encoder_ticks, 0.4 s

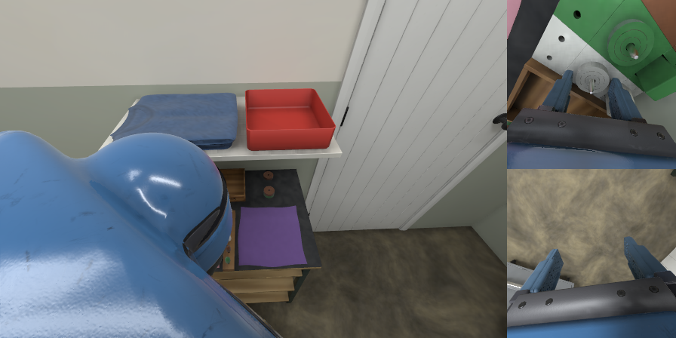R joints 22 19 84 0 -103 -22, 516 -396 -7, 0 0 -100, 0 100 0, 94. L joints 74 28 79 11 -105 -77, 267 710 48, 18 -2 -98, 10 99 0, 55. Torso joints 589. Head 52 46. Camera 81 64 776, 43 55 -72, 78 -62 0
2304,2267,2998,2048,879,1792,94,2885,2370,2942,2169,857,1177,55,589,2634,2569

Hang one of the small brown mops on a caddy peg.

2304,2267,2998,2048,879,1792,94,2873,2380,2996,2172,796,1202,55,589,2632,2569
